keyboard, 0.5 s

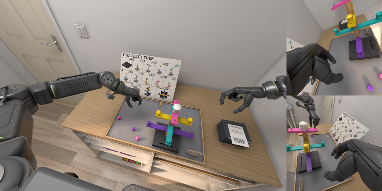R 343 377 284, -41 87 -28, -57 0 82, 41, tips 12 12 104, 20 66 105, 6 66 105, -8 34 55, -18 33 50. L -43 489 379, 14 97 -18, -96 9 -25, 18, tips 12 -18 105, 12 -61 105, 6 -36 62, -8 -35 55, -18 -32 49. Base. Camera 675, 0 74 67, 100 0 0

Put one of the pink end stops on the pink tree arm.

R> x1 L> a94 f68 w32 k4 q8 j3 ring 0 1 1
